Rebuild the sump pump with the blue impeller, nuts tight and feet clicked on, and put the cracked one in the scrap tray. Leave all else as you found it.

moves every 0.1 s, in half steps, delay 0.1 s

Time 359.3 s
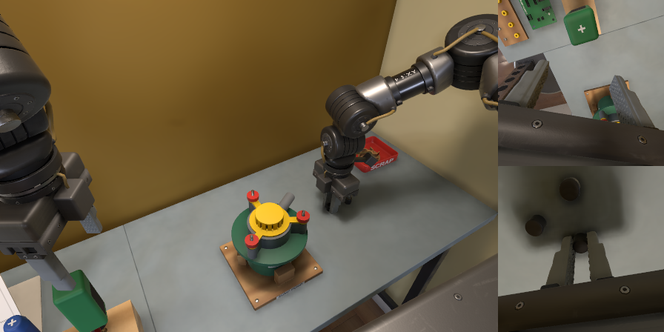C540 R546657389500600500547500412016e599558391 L441588310500600500503500600074e422517250

R500416500e516438484
R503396499e517426478
R501388498e519424474
R500386500e518426471
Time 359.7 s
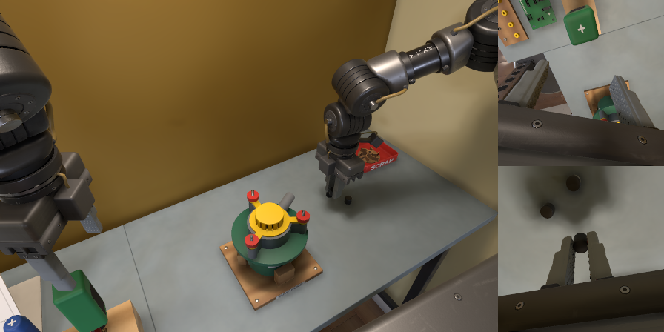C540 R546640389500600500547500412016e602548388 L441588310500600500503500600074e422517250

R498390499e513430468
R493388496e508432465
R476396489e489434462
R453408478e463430452
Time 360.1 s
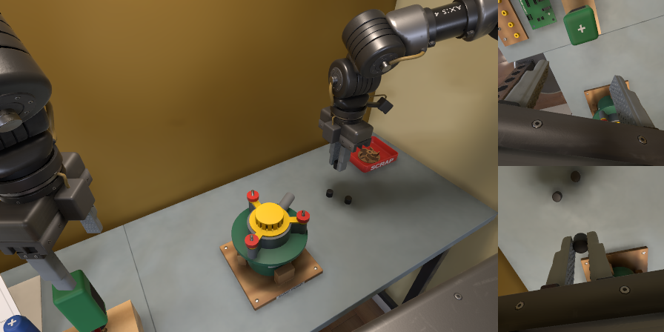C540 R545618389500600500547500412016e605534382 L441588310500600500503500600074e422517250

R429432467500500500500e438442451
R411458459e422466459
R402482454e410490468
R398494452e405502469
